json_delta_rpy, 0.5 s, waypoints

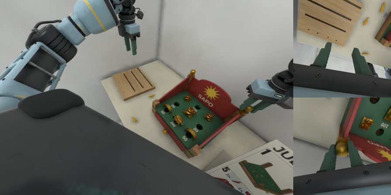R 537 -228 217, 0 0 -100, -9 100 0, 26. L 574 351 304, 0 0 -100, -39 -92 0, 47. Base. Camera 156 36 554, 55 29 -78, 47 -88 0

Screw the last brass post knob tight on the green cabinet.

{"right": {"position": {"x": 0.4, "y": -0.5, "z": -0.1}, "rotation": {"roll": 0.5, "pitch": -0.1, "yaw": -62.2}, "grip": 0.22}, "left": {"position": {"x": 0.2, "y": -0.3, "z": 0.0}}, "base": {"forward": 0.1, "left": -0.1, "turn_left": 0.0}}
